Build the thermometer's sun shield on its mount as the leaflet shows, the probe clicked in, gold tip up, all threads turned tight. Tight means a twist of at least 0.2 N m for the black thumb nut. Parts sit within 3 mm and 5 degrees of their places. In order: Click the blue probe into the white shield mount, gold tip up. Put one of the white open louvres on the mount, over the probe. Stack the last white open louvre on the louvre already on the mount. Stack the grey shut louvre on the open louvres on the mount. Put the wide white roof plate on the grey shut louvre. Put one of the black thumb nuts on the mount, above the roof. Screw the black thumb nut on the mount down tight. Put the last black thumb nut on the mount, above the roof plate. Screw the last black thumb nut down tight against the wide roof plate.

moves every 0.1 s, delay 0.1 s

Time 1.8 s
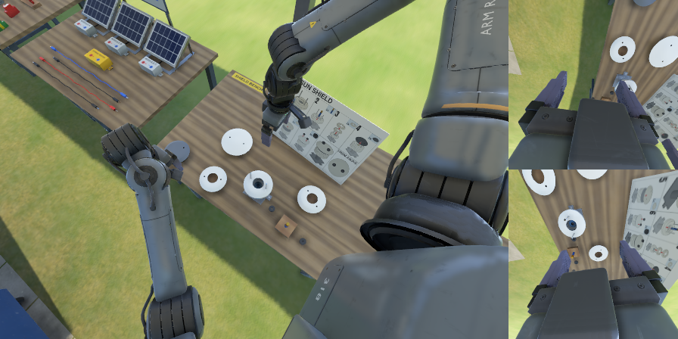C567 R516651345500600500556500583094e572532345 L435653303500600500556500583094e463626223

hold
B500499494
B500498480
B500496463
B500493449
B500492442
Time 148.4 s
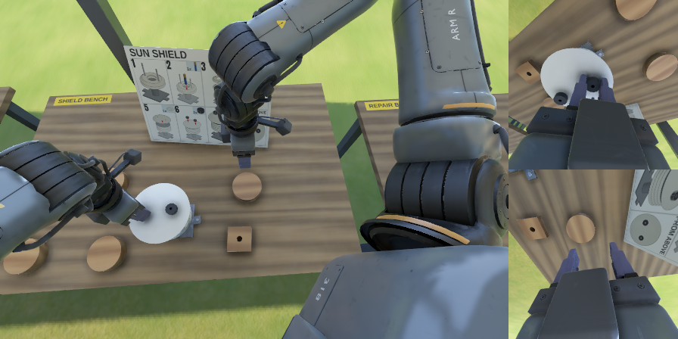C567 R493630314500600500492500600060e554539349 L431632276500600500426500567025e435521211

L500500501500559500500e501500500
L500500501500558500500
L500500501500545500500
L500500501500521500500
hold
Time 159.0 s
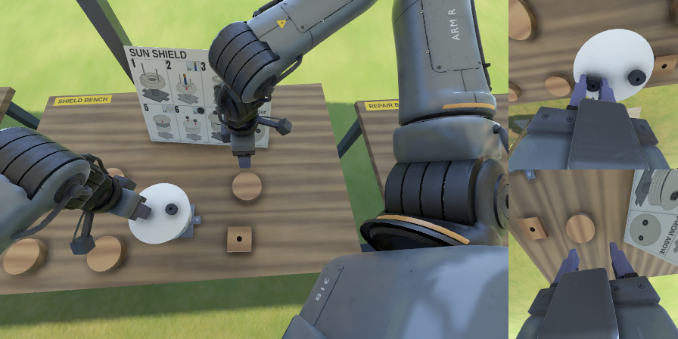C567 R493630314500600500492500600060e554539349 L431632276500600500593500464026e421540206

L499500500500558500500e508485502
L499500500500558500500
L499500500500558500500
L499500501500558500500e511484503
L499500501500558500500
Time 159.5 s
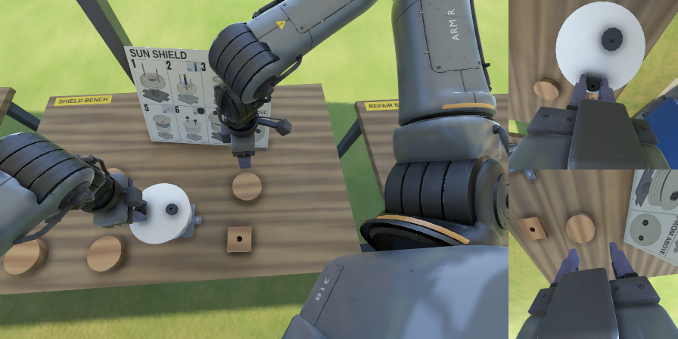C567 R493630314500600500492500600060e554539349 L431633276500600500512500401026e425533207

L499500501500558501500
L499500501500558501500
L499500501500558500500e514484504
L499500501500558500500e509490502
L499500501501558500500e503497500
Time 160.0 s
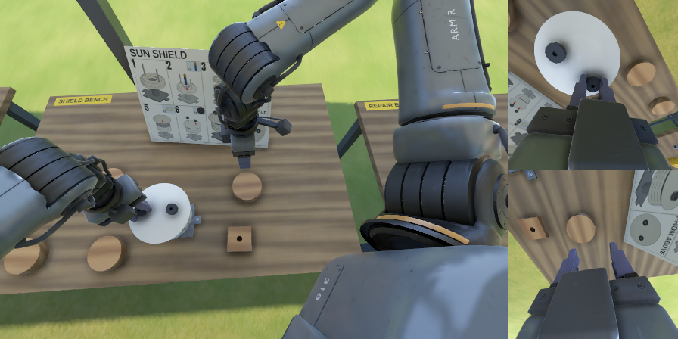C567 R493630314500600500492500600060e554539349 L431633276500600500417500445026e431524209

L499500501501558500500e502498500
L499499501500558500500e500500500
L499499501500558500500e498501499
L499499501501558500500e500499500
L499499501500557500500e499501499
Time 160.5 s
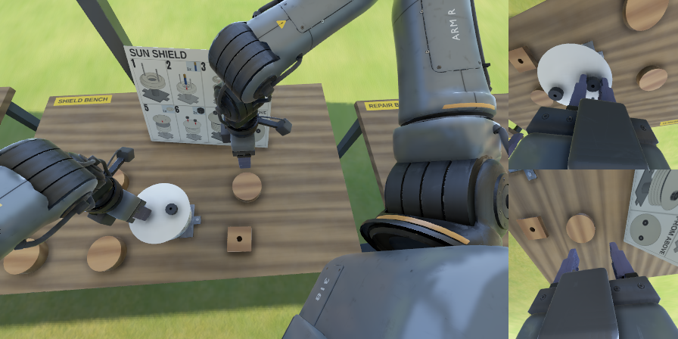C567 R493630314500600500492500600060e554539349 L431633276500600500413500550026e432523210

L499499501500551500500e496504499
L500499501500545500500
L500500501500536500500
L500500501500527500500
L499500501500516500500
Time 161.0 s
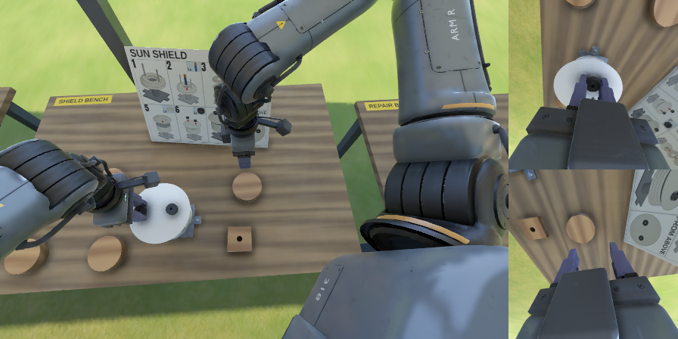C567 R493630314500600500492500600060e554539349 L431633276500600500486500599025e433523210

hold
hold
L500500501500501500521
hold
hold
hold
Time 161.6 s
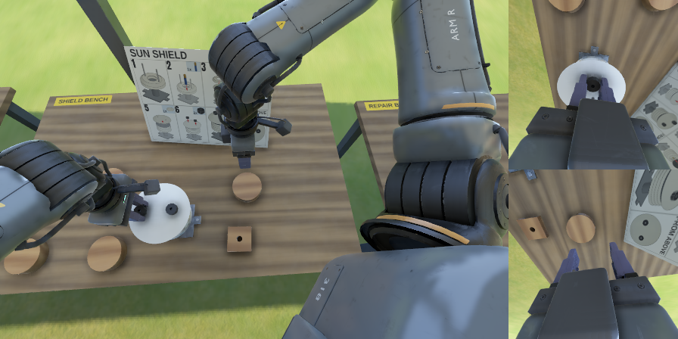C567 R493630314500600500492500600060e554539349 L431633276500600500499500600025e434522210

L500500500
hold
L500499499
L500492500
L500484500
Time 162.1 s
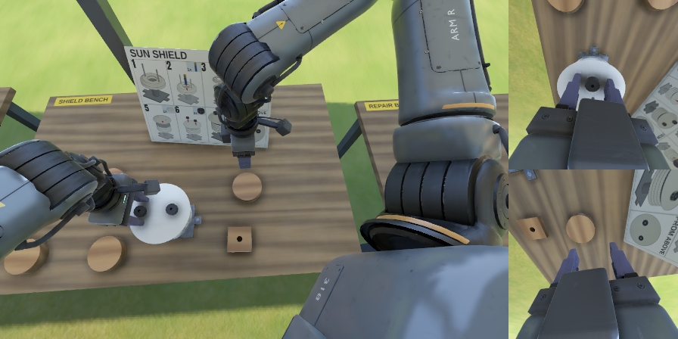C567 R493630314500600500492500600060e554539349 L431633276500600500500500600046e434522210

L501478499500497500500
L504474498500494500524
L510472494500491500500
L516470490500488500500
L520471487500488500500
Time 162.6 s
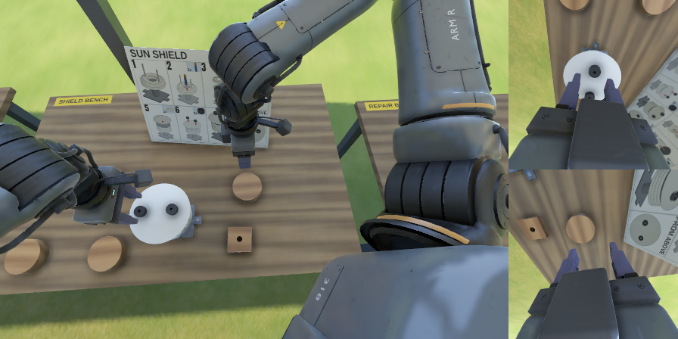C567 R493630314500600500492500600060e554539349 L433620275500600500491500600046e436515205

L522474485500488500500
L523477485500487500500
L522479486499486499500
L517486490499487499500
L510492494500490500500
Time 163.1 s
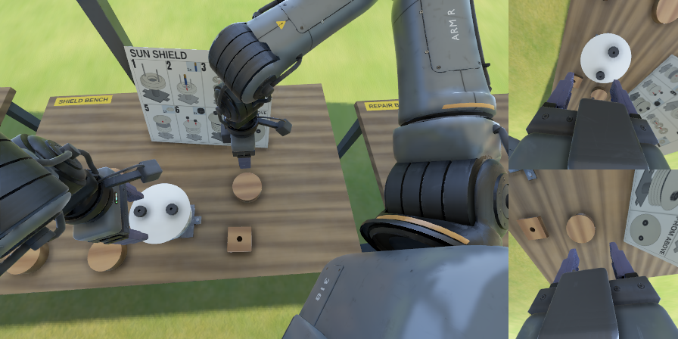C567 R493630314500600500492500600060e554539349 L445606267500600500467500594070e438508195

L504497497500494500500
hold
hold
hold
hold
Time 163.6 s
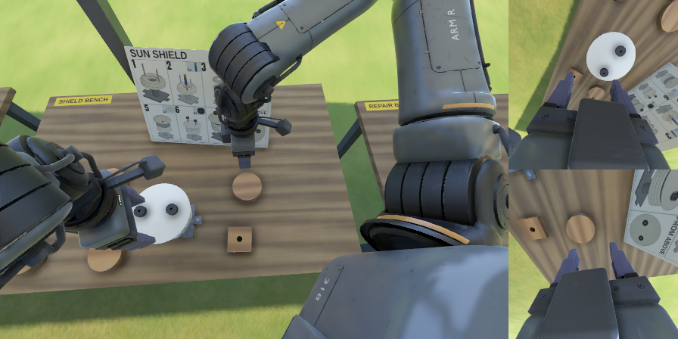C567 R493630314500600500492500600060e554539349 L448604265500600500457500590070e438507193

hold
hold
hold
hold
hold
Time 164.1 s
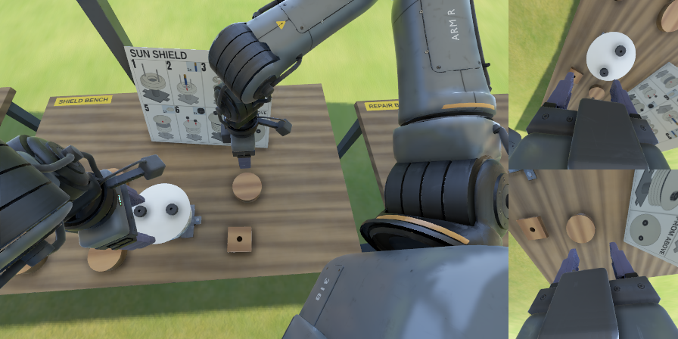C567 R493630314500600500492500600060e554539349 L448604265500600500457500590070e438507193

done
